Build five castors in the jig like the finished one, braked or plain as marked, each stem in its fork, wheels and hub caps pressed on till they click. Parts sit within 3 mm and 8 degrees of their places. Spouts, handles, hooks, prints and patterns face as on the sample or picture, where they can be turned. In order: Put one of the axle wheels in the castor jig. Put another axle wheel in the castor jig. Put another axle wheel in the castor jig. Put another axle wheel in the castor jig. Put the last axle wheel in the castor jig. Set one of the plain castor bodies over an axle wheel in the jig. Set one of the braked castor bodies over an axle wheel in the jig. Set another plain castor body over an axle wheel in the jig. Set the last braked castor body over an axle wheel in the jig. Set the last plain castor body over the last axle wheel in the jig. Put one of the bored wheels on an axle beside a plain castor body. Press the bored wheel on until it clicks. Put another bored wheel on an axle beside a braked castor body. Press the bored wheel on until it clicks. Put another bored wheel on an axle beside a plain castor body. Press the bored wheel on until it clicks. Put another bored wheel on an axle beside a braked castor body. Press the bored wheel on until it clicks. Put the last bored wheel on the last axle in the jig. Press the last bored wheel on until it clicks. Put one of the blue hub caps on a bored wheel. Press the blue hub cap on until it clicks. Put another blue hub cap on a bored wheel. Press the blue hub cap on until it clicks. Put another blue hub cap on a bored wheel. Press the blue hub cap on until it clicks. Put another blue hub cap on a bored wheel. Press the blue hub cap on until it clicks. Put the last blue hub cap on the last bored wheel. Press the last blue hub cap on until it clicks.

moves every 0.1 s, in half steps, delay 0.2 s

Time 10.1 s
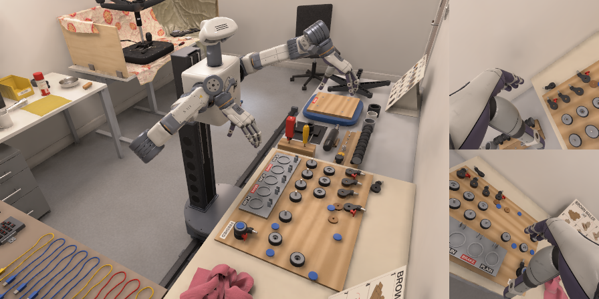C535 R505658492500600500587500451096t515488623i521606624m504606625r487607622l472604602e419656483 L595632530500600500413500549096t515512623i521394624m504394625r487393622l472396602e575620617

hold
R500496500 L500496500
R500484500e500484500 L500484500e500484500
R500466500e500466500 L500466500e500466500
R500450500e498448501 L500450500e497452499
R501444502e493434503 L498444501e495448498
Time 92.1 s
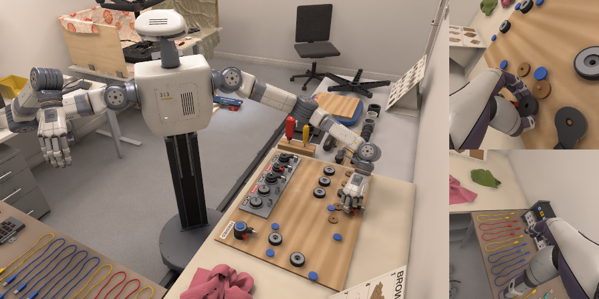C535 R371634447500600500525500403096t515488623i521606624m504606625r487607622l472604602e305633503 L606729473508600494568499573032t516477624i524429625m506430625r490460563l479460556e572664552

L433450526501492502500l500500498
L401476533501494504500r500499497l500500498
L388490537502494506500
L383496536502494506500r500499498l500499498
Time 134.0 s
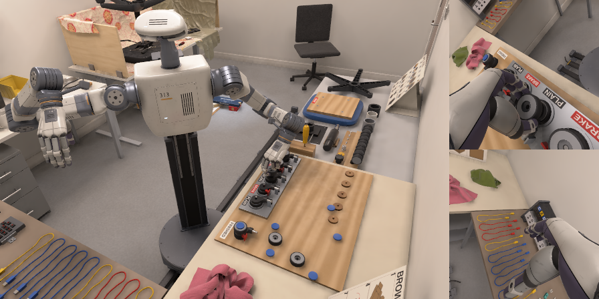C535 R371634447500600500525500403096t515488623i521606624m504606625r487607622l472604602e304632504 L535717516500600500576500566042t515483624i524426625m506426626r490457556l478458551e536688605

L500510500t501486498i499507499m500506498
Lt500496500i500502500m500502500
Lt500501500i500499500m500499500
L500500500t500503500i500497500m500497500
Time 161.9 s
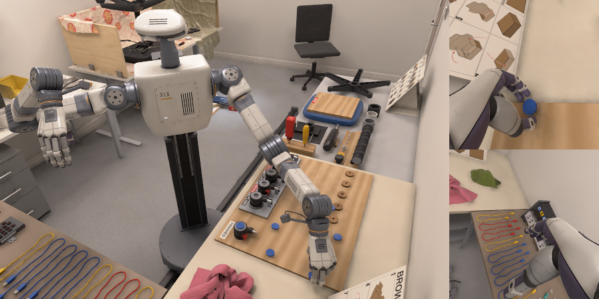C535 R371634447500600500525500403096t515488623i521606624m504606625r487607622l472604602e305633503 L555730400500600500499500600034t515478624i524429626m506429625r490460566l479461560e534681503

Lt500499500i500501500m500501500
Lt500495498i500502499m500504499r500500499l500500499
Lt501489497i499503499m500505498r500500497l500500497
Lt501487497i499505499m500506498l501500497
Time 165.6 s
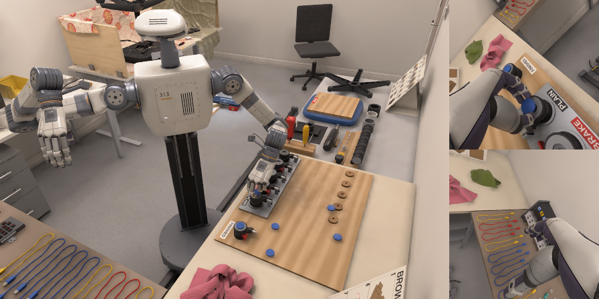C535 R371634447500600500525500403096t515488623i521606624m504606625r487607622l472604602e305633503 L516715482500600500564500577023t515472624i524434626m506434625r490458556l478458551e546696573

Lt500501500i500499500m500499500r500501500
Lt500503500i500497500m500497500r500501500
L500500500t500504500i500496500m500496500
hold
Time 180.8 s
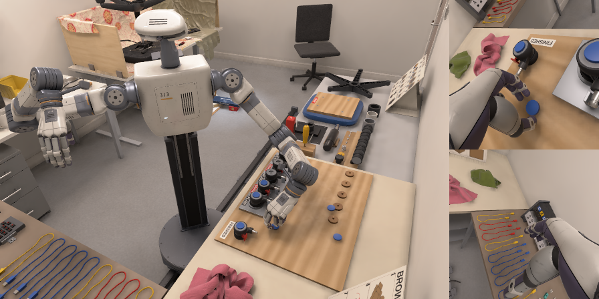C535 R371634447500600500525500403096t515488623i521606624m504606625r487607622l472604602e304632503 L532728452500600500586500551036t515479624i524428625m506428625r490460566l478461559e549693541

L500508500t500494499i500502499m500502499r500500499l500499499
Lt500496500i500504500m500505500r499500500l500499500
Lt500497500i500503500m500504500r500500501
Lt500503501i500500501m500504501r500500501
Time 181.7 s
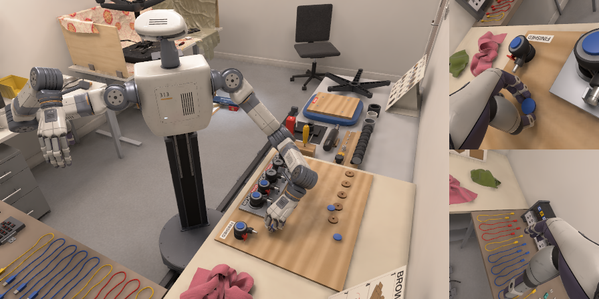C535 R371634447500600500525500403096t515488623i521606624m504606625r487607622l472604602e304632503 L532731452500600499586501551025t515473624i524432625m506433625r490460566l478460559e548694542

L501430502t501495499r500500497l500500498
L500422517t501493499i499504500m500504499r500500497l500500498
L503434546i500504499m500504499r500500497l501499498
L506456577t500492499i500505499r500499497l501499498e522492564
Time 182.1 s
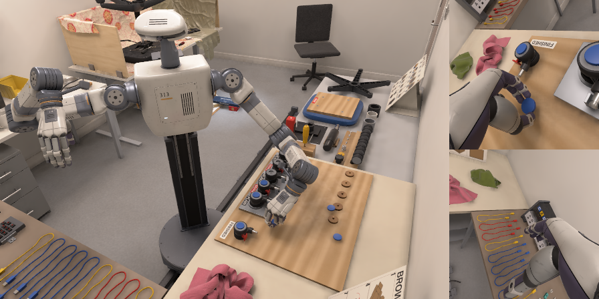C535 R371634447500600500525500403096t515488623i521606624m504606625r487607622l472604602e304632503 L532723452500600499586500551024t515472624i523432625m506434625r490460562l479460556e550692541

L506480600t500491498m500505499l500499498e518496592
L506494611t501490497i499505498m500505498r500499498l500500498e515494608
L508500615t501489497i499506499m500506498r500499498l500499498e513486617
L508500615e505482618
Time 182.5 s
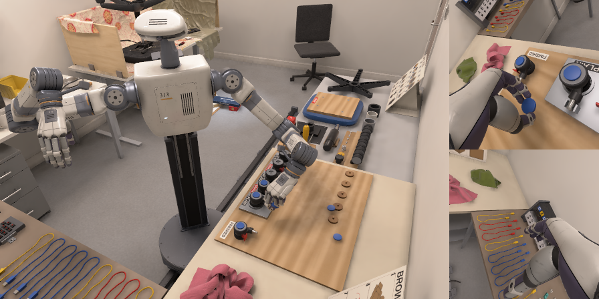C535 R371634447500600500525500403096t515488623i521606624m504606625r487607622l472604602e305633503 L533714465500600499586501551023t515472624i524433625m506435625r490460559l479459553e554690552

L508502615r499499499l500499499e494480618
L506502616e482480616
L507502613e470482612
L507502609r500499499e460486603
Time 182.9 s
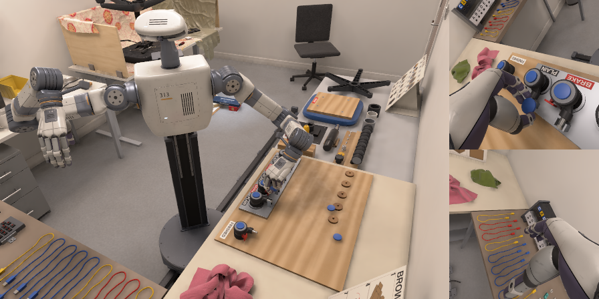C535 R371634447500600500525500403096t515488623i521606624m504606625r487607622l472604602e304632503 L534714488500600499586501551023t515472624i524433626m506435625r490459557l479458551e555687575

L506502600e454488593
L505500580e460488569
L504500554e470492546
L501502532e483494522
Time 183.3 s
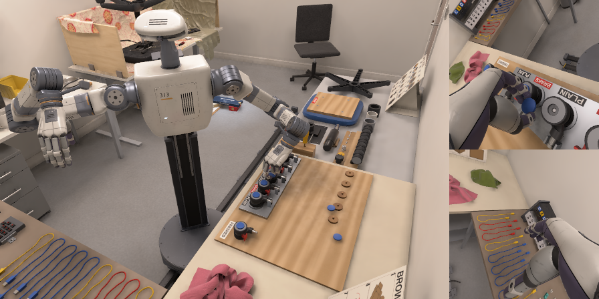C535 R371634447500600500525500403096t515488623i521606624m504606625r487607622l472604602e304632503 L535714509500600499586501552023t515472624i524433626m506435625r490458556l478458551e548684597

Le493498509
L501502504502500499500
L502500499502500499500
hold
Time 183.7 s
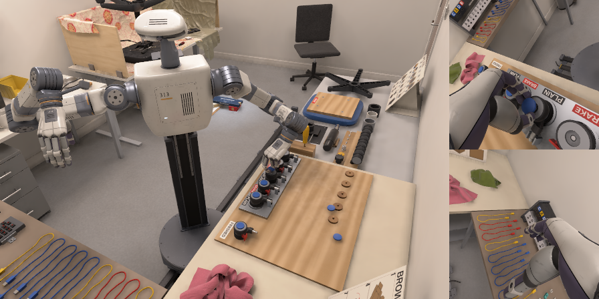C535 R370634447500600500525500403096t515488623i521606624m504606625r487607622l472604602e304632503 L535714517500600499586501551023t515472624i524433626m506435625r490458556l478458551e543683604

hold
L499504498503500503500
L499508498504500505500
L499514498
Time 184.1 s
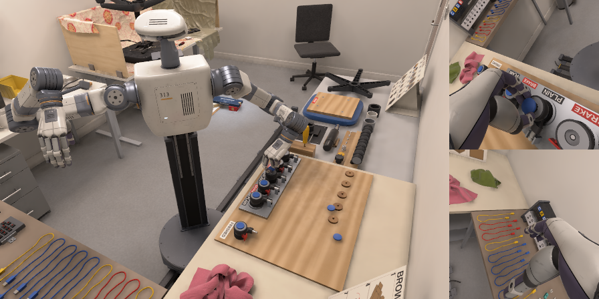C535 R371634447500600500525500403096t515488623i521606624m504606625r487607622l472604602e304632503 L536714517500600500586500551023t515472624i524433626m506435625r490458556l478458551e544683603

L500516500t502490498m500504499r500499500
L500512500t501491498
L500508500t501494499i499504499m500503499
L500502500t500498500i500501500m500501500r500501500
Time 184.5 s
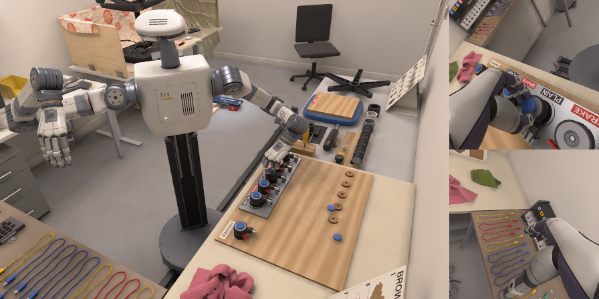C535 R371634447500600500525500403096t515488623i521606624m504606625r487607622l472604602e304632503 L535716516498600502586501551023t515472624i524433626m506435625r490457556l478458551e544683603

Lt500501500i500499500m500499500
Lt500503500i500497500m500497500
L500500500t500503500i500496500m500496500
Li500497500m500497500
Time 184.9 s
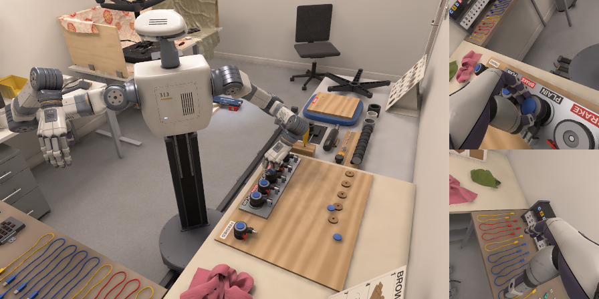C535 R370634447500600500525500403096t515488623i521606624m504606625r487607622l472604602e304632503 L535717516498600502586501551025t516473625i524432626m507434625r490458556l478458551e544683603

Li500499500
hold
L500496500m500499500r500500503l500501503
L500488500497500497500r500501504
L499486503t500494500i500506500m500505500r500502509l501503508
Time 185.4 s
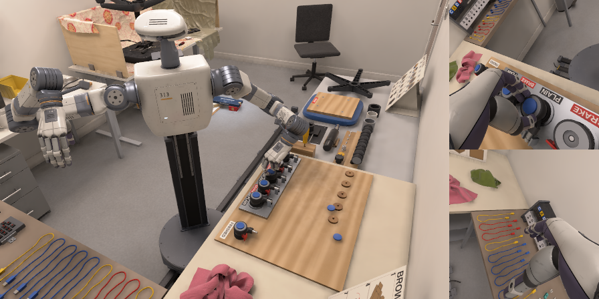C535 R370634447500600500525500403096t515488623i521606624m504606625r487607622l472604602e304632503 L535717516498600502586501551031t515476625i524429626m507431625r490458556l478458551e544683603

L497488503
Lt499494500i500506500m500505500
L498494501t499495500i500506500m500505500
L500498500t500496500i500506500m500505500
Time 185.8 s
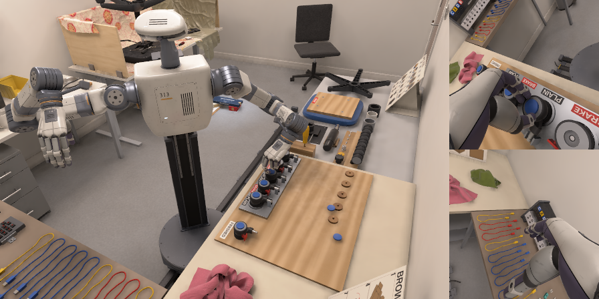C535 R370634447500600500525500403096t515488623i521606624m504606625r487607622l472604602e304632503 L535714517499600500586500551023t516472625i524433626m507434625r490460564l479461558e543683603

Lt500495500i500507500m500505500
L500504500t500495500i500507500m500505500
Lt500495500i500507500m500505500
L500506500t500495500i500507500m500506500
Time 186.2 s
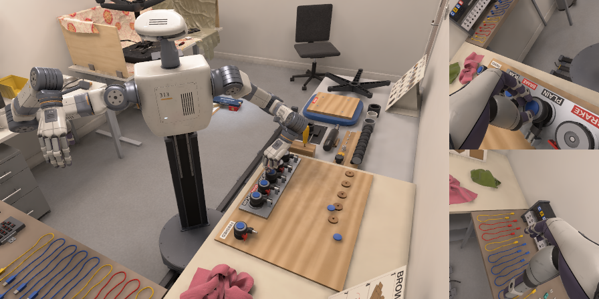C535 R371634447500600500525500403096t515488623i521606624m504606625r487607622l472604602e304632503 L535714517499600500586501551011t515467625i524440626m507440625r490460566l479461559e544683603

L500510500t500495500m500506500
L502516499t500496500m500503500
L503522501t500493498i499504498m499503498
L505530502t501487495i498506497m499505497r500500498l500499498
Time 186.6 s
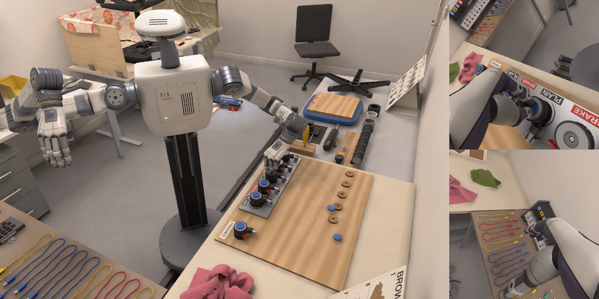C535 R371634447500600500525500403096t515488623i521606624m504606625r487607622l472604602e304632503 L535715517499600500586500551000t515461625i524448626m507447626r490460566l479461559e543683603

L506538504t502480491i497510495m499509495r500500497l501500497
L505540502t502480492l501500497
Lr500500497l501500497
Lm500506497r500500497
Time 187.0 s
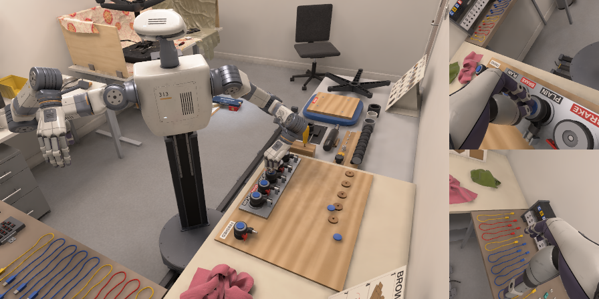C535 R370634447500600500525500403096t515488623i521606624m504606625r487607622l472604602e305633503 L535716517500600499586500551000t515458624i524450625m506450624r490460564l479461558e543683604

Ll500500498
Lr500500497l500500498
L505538502
L503530501r500499497l500499498
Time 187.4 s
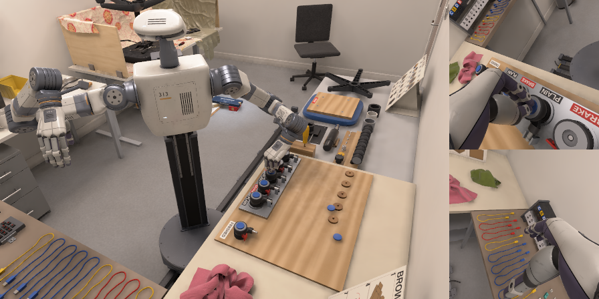C535 R370634447500600500525500403096t515488623i521606624m504606625r487607622l472604602e305633503 L535716517500600499586500551000t515457624i524450625m507451624r490460560l479461554e543683604

L502520499
L499510498
L497500497t502482492i497508497m499506497l500499499
L498484494500496500500t501491496i499501499m499499499r500500501l500500501
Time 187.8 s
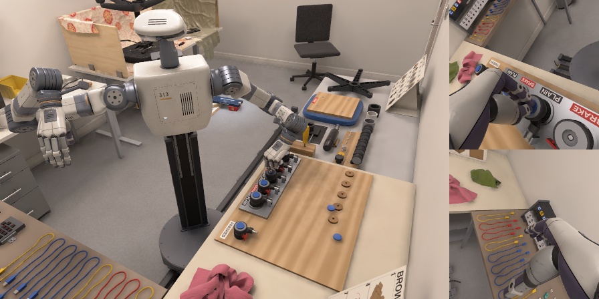C535 R370634447500600500525500403096t515488623i521606624m504606625r487607622l472604602e305633503 L536716517500600500586500551000t515457624i524451625m507451624r490459557l479460552e543683604

L505472485498490501500t500509500i501488501m500487501r499499504l500500504
L525472458498484501500t500521501i502478502m501482501r500501505l500501504
L545486427500482500500t500522501i501483500m500481501
L560502406500482500500i499488500r500500502l501502503e551502421
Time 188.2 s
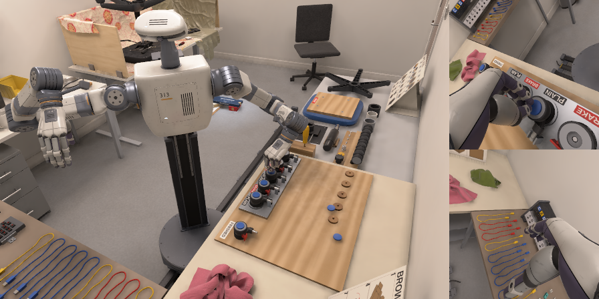C535 R370634447500600500525500403096t515488623i521606624m504606625r487607622l472604602e304632504 L536712515500600500584500555000t515459623i524444625m506444624r490459560l478460554e544683603

L566512398500482500500i499496499r500500502l501501503
L564514398500482500500t500502500r500500502l500500502
L563514401499482498500r500500502l500500501
L563514401497482499500r500500502l500500501
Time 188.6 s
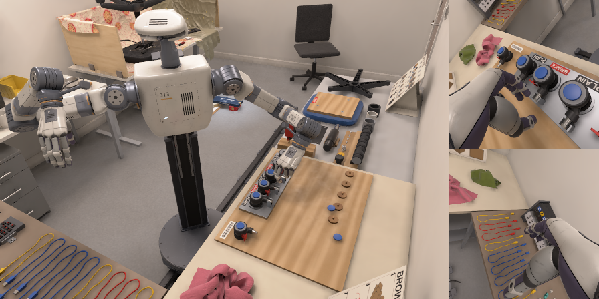C535 R371634447500600500525500403096t515488623i521606624m504606625r487607622l472604602e304632503 L547713497499600501576500565034t515478624i524428626m506428625r490460564l479462558e553683589

L562514399497484499500l500500501
L563514397499484498500
L564514398499482498500
L562516399497482499500
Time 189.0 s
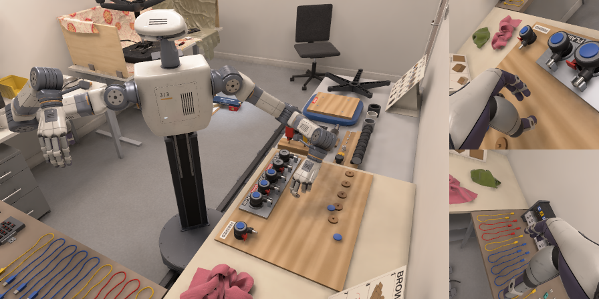C535 R371634447500600500525500403096t515488623i521606624m504606625r487607622l472604602e304632503 L560715478499600500569500573035t515479624i524428626m506428625r490460566l478461559e560683572

L560516400497482499500
L562516399499484498500
L562514399499484498500
L558514405499484498500
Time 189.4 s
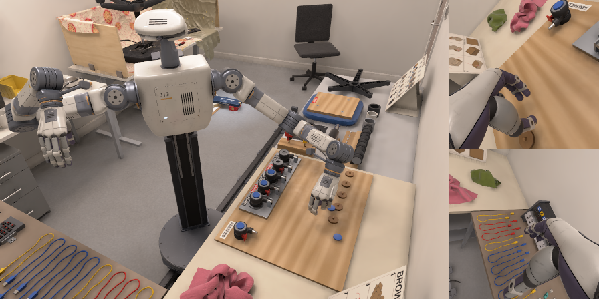C535 R370634447500600500525500403096t515488623i521606624m504606625r487607622l472604602e304632503 L572718458500600500559500581035t515479624i524428626m506428625r490460566l478461559e561682553

L550514417497486499500
L537510439497490499500
L522506462499494498500
L510504481
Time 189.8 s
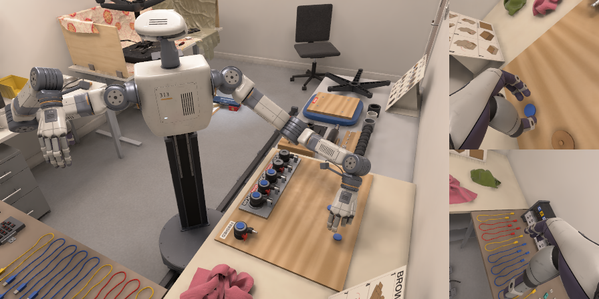C535 R371634447500600500525500403096t515488623i521606624m504606625r487607622l472604602e304632503 L583720441500600500551500586035t515479624i524428626m506428625r490460566l478461559e559678532

L502502493500498500500
L500502500
hold
hold
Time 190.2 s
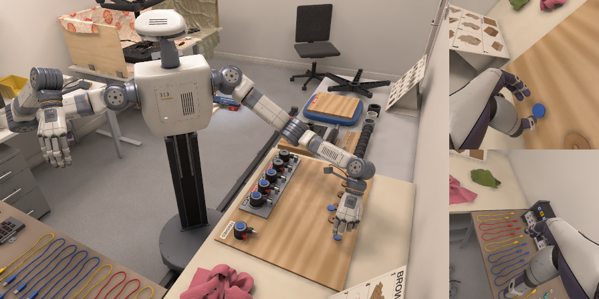C535 R371634447500600500525500403096t515488623i521606624m504606625r487607622l472604602e304632503 L585721437500600500549500587035t515479624i524428626m506428625r490460566l478461559e558676526

L500500500
L500502500
L500510500
L500524500
L500538500
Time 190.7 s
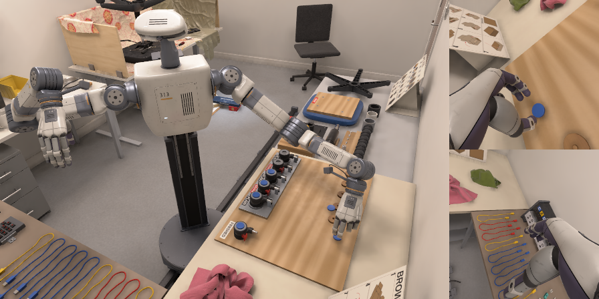C535 R370634447500600500525500403096t515488623i521606624m504606625r487607622l472604602e304632503 L585721437500600500549500587035t515479624i524428626m506428625r490460566l478461559e558676526

L500546500
L500538500
L501528502t500494500i500506500m500505500
L500516500t500490500m500510500
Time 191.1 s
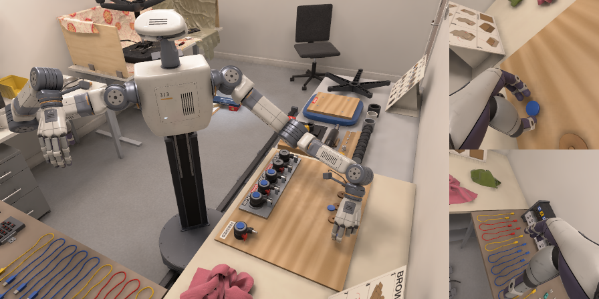C535 R371634447500600500525500403096t515488623i521606624m504606625r487607622l472604602e304632503 L585728437500600500549500587035t515479624i524428626m506428625r490460566l478461559e557677525

L500508500t500496500i500506500m500504500
Lt500501500i500505500m500504500
L500502500t500497499i499502499m500501499
Lt501491498i499503499m500503499r500499498l501499498
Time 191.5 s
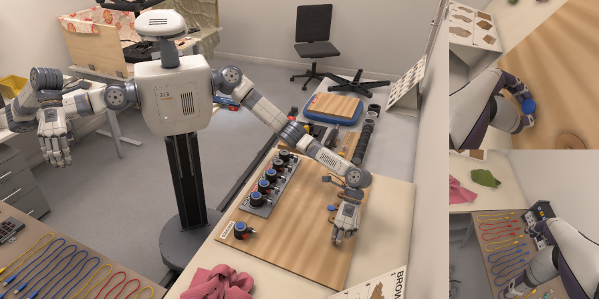C535 R370634447500600500525500403096t515488623i521606624m504606625r487607622l472604602e305632503 L585731438500600500549500587025t515474625i524433626m506434625r490460566l478461559e556678524

Lt501490498m500501499r500500497
Lm500502499l501499497
L500492500i499504499r500500497
L500476500r500500497l500500498
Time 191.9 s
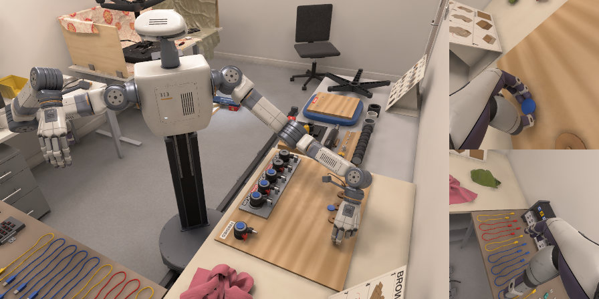C535 R371634447500600500525500403096t515488623i521606624m504606625r487607622l472604602e305632503 L585731438500600500549500587024t515473624i524434626m506434625r490460564l479461558e556678524

L500450500500502500500l500500498
L499424503r500500497l500500498
L493418520500504500500
L479434551500506500500r500499497l500499498
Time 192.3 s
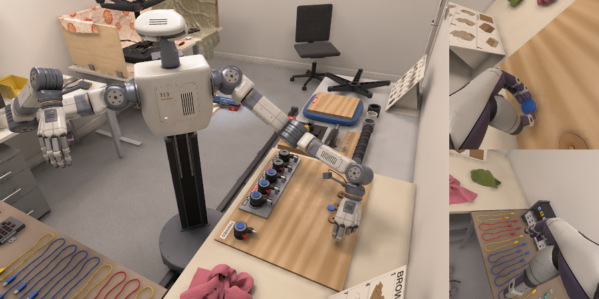C535 R371634447500600500525500403096t515488623i521606624m504606625r487607622l472604602e305632503 L585725438500600500550500587024t515473624i524434626m506434625r491460561l479460555e557677525

L467460581500506500500
L459484601500506500500t500491498i500505499m500504499r499499498l500499498
L456496609t500490498i500506499r499499499
L453502612501504502500t501489498l500499499
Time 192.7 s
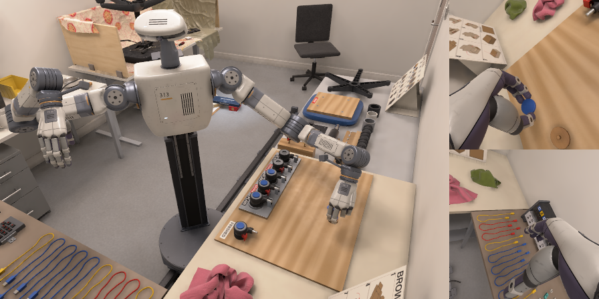C535 R370634447500600500525500403096t515488623i521606624m504606625r487607622l472604602e305632503 L581714448501600500552500585024t515473624i524434626m506434625r491459558l479459553e561678536

L453502612501506502500t501489497i499506498m500505498r500499499l500499499e497510621
L454502614501506502500r500499499e489508618
L456500613501506502500r500499499e480504615
L455500611501506502500e472504611
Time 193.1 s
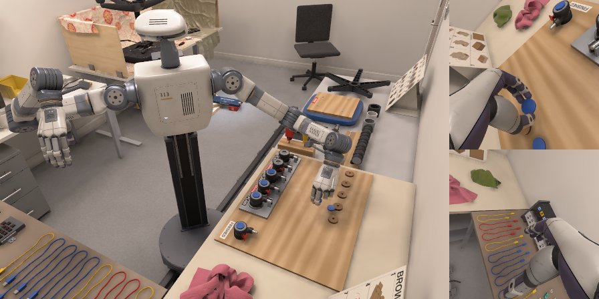C535 R371634447500600500525500403096t515488623i521606624m504606625r487607622l472604602e305633503 L572714470501600499555500583023t515472624i524434625m506434625r490458556l478458551e562681561

L455502611
L455504611501504502500
L455502611501506502500
L456502613
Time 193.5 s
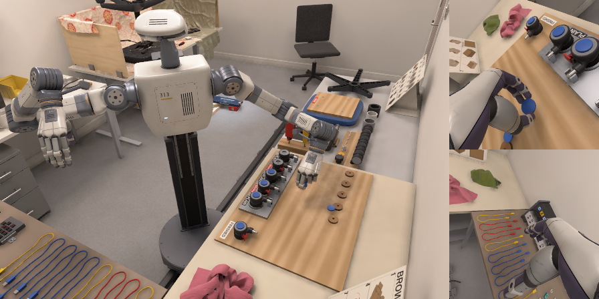C535 R371634447500600500525500403096t515488623i521606624m504606625r487607622l472604602e305633503 L563713492500600499558500582023t515472624i524434625m506435625r490457556l478458551e557682583

L454502614503504501500
L456502613502504499500
L457502606502506499500
L459502601501506502500
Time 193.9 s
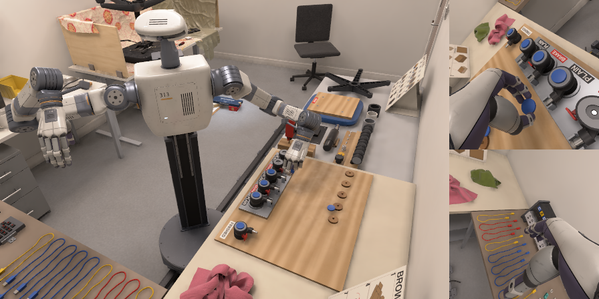C535 R371634447500600500525500403096t515488623i521606624m504606625r487607622l472604602e305632503 L554714513500600499560500580023t515472624i524434625m506435624r490457556l478458551e544684602

L467502581
L478500555
L488500530502502499500
hold
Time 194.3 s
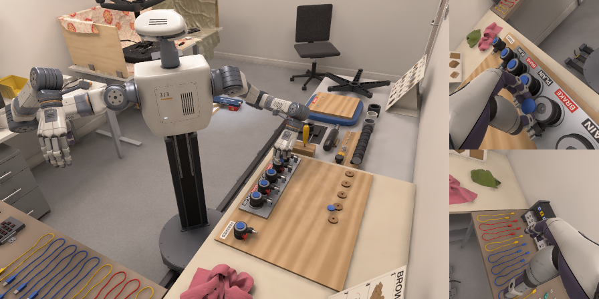C535 R370634447500600500525500403096t515488623i521606624m504606625r487607622l472604602e305632503 L546714532500600499563501578023t515472624i524434625m506435624r490457556l478458551e528682617

hold
hold
hold
L500504500503500501500t502489498m500504499
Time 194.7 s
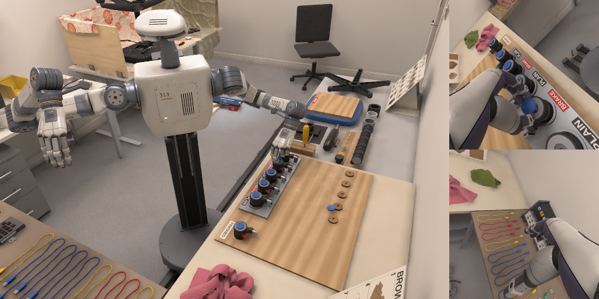C535 R371634447500600500525500403096t515488623i521606624m504606625r487607622l472604602e304632503 L545714534500600500563500577023t515472624i524434625m506435624r490457556l478458551e524681619

L500510500506500500500
L500514500
L500516500t501491498i499505499r500499500
L500512500t501494498i499504499m500502499
L500508500t501495499i499503500m500502500r500500501
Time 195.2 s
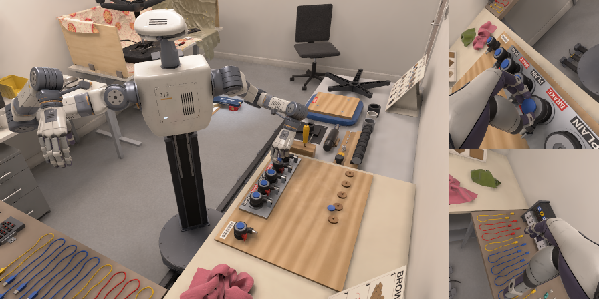C535 R371634447500600500525500403096t515488623i521606624m504606625r487607622l472604602e304632503 L545715534500600503563498577023t515472624i524434625m506435625r490457556l478458551e526681619

L500502500t500498500i500501500m500501500r500501500
L500500500t500501500i500499500m500499500
Lt500502500i500496500m500497500
Lt500503500i500496500m500496500
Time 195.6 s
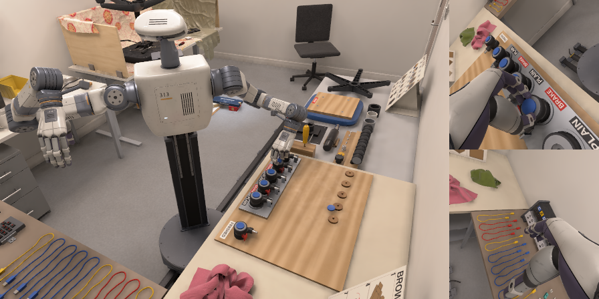C535 R370634447500600500525500403096t515488623i521606624m504606625r487607622l472604602e304632503 L545717534500600503563498577024t516474625i524434625m506434625r490457556l478458551e525681619

Lt500502500
hold
Li500498500
L500496500498500501500
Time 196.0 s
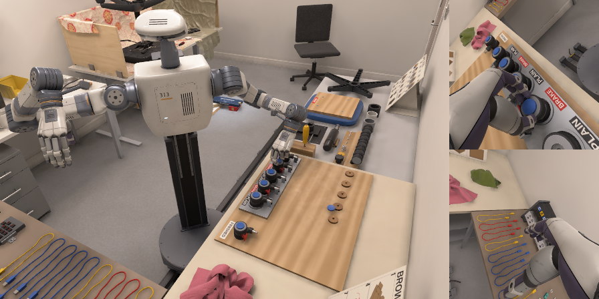C535 R371634447500600500525500403096t515488623i521606624m504606625r487607622l472604602e304632503 L545717534500600503563498577031t515477625i524431625m506431625r490458556l478458551e525681619

L501490502496500500500
L501486502494500500500t500494500i500505500m500505500r500502510l501503509
L498488501i500505500
L498492501t500494500i500505500m500505500
L500494500t500495500i500505500m500505500
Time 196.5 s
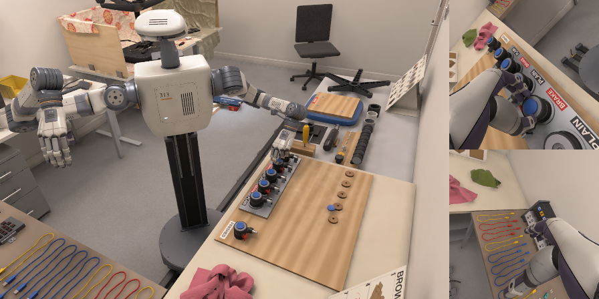C535 R371634447500600500525500403096t515488623i521606624m504606625r487607622l472604602e304632503 L545715534500600500563500577030t515476625i524430625m506431625r490459558l478459553e524681620

Lt500496500i500505500m500505500
L500500500t500495500i500505500m500505500
L500504500t499495500i500505500m500505500
Lt499495500i500505500m500505500
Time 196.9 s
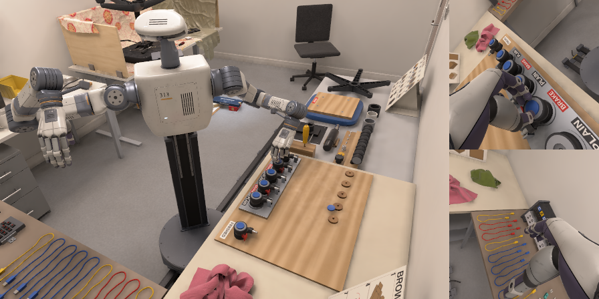C535 R371634447500600500525500403096t515488623i521606624m504606625r487607622l472604602e304632503 L545714534500600500563500577015t516468625i524437625m506438625r490460566l479461560e524681620

L500506500t500495500i500505500m500505500
L500510500t500495500i500506500m500505500
L500516500t500495500i500506500m500505500
L503522503t500497499i499502499m500502499
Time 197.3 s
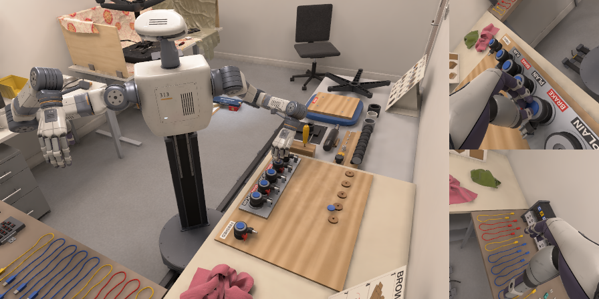C535 R371634447500600500525500403096t515488623i521606624m504606625r487607622l472604602e304632503 L545714534500600500563500577004t515463625i524443626m506444625r490460566l479461560e524681620

L504530505t501489496i498505498m499505498r500500499l500500499
L507538506t502482493i497509496m499508496r500500497l500500497
L508540505t503479492i497511496m499509496l501500497
Lr500500497
